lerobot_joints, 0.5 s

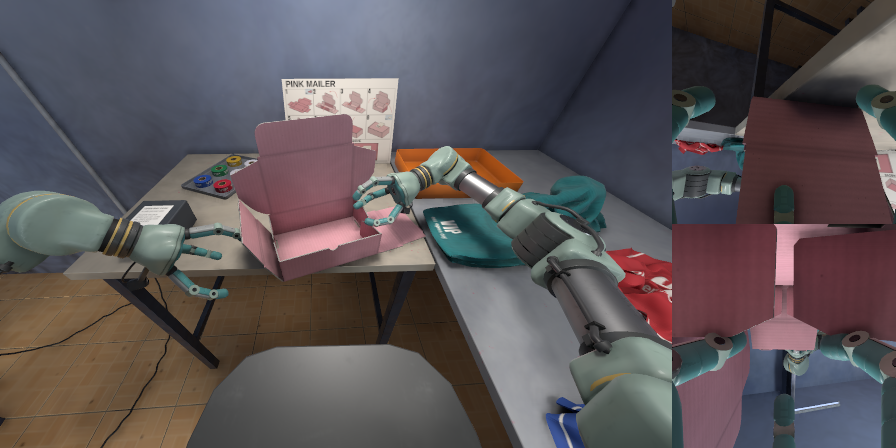R joints 77 31 -71 59 -68 103 3, 554 -77 945, -30 90 -32, -88 -13 46, 63, tips 0 -40 146, 30 22 146, -37 21 146. L joints 60 77 -51 129 -93 68 86, 406 222 925, 26 -66 -70, 60 68 -42, 113, tips 0 66 147, 55 -32 147, -55 -31 147. Torso joints 251. Base. Camera 108 -1 1294, 74 -2 -67, -2 -100 0
{"right_j1.pos": 76.6, "right_j2.pos": 31.4, "right_j3.pos": -70.7, "right_j4.pos": 59.5, "right_j5.pos": -67.6, "right_j6.pos": 102.7, "right_j7.pos": 3.0, "right_grip.pos": 45, "right_thumb_x.pos": 0.0, "right_thumb_y.pos": -39.6, "right_thumb_z.pos": 146.1, "right_index_x.pos": 29.8, "right_index_y.pos": 21.8, "right_index_z.pos": 145.8, "right_middle_x.pos": -36.8, "right_middle_y.pos": 21.3, "right_middle_z.pos": 146.5, "left_j1.pos": 59.7, "left_j2.pos": 76.5, "left_j3.pos": -51.3, "left_j4.pos": 128.9, "left_j5.pos": -93.4, "left_j6.pos": 68.3, "left_j7.pos": 86.2, "left_grip.pos": 79, "left_thumb_x.pos": 0.0, "left_thumb_y.pos": 66.2, "left_thumb_z.pos": 147.1, "left_index_x.pos": 55.2, "left_index_y.pos": -31.9, "left_index_z.pos": 147.4, "left_middle_x.pos": -54.5, "left_middle_y.pos": -31.5, "left_middle_z.pos": 147.4, "t1.pos": 251.1, "forward.pos": 0.0, "left.pos": 0.0, "turn_left.pos": 0.0}

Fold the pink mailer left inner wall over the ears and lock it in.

{"right_j1.pos": 76.4, "right_j2.pos": 31.4, "right_j3.pos": -70.7, "right_j4.pos": 59.3, "right_j5.pos": -67.7, "right_j6.pos": 102.8, "right_j7.pos": 2.8, "right_grip.pos": 56, "right_thumb_x.pos": 0.0, "right_thumb_y.pos": -48.0, "right_thumb_z.pos": 147.3, "right_index_x.pos": 48.8, "right_index_y.pos": 22.4, "right_index_z.pos": 146.9, "right_middle_x.pos": -36.9, "right_middle_y.pos": 21.4, "right_middle_z.pos": 146.2, "left_j1.pos": 67.7, "left_j2.pos": 62.2, "left_j3.pos": -56.8, "left_j4.pos": 128.5, "left_j5.pos": -108.1, "left_j6.pos": 71.0, "left_j7.pos": 92.7, "left_grip.pos": 70, "left_thumb_x.pos": 0.0, "left_thumb_y.pos": 58.3, "left_thumb_z.pos": 146.3, "left_index_x.pos": 50.5, "left_index_y.pos": -29.4, "left_index_z.pos": 146.1, "left_middle_x.pos": -51.8, "left_middle_y.pos": -29.7, "left_middle_z.pos": 146.3, "t1.pos": 249.2, "forward.pos": 0.0, "left.pos": 0.0, "turn_left.pos": 0.0}
